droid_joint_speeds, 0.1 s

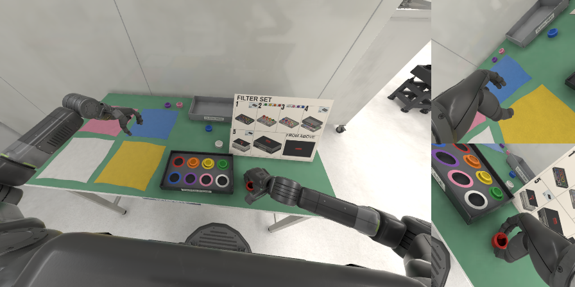R joints 31 50 -72 128 14 -64 55, 325 -120 20, 0 0 -100, 90 43 0, 36, tips 16 20 124, 24 71 125, 6 70 125, -10 40 60, -21 40 54. L joints 30 66 -26 94 67 -60 5, 494 433 150, 0 -1 -100, -99 17 0, 58, tips 15 -10 125, 24 -83 125, 7 -84 125, -10 -40 66, -21 -39 59. Torso joints 367. Base. Head 6 52. Camera 67 9 632, 61 6 -79, 10 -99 0

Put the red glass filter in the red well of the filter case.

[0.03, 0.01, 0.02, 0.05, 0.05, -0.05, -0.01, 0.78, -0.005, 0.013, -0.002, 0.000, 0.000, 0.000, 0.000, 0.000, 0.000, 0.000, 0.000, 0.000, 0.000, 0.000, 0.000, 0.00, 0.00, 0.00, 0.00, 0.00, 0.00, 0.00, 0.39, 0.000, 0.000, 0.000, 0.000, 0.000, 0.000, 0.000, 0.000, 0.000, 0.000, 0.000, 0.000, 0.000, 0.000, 0.000, 0.000, 0.000, 0.000, 0.00, 0.00, 0.00]
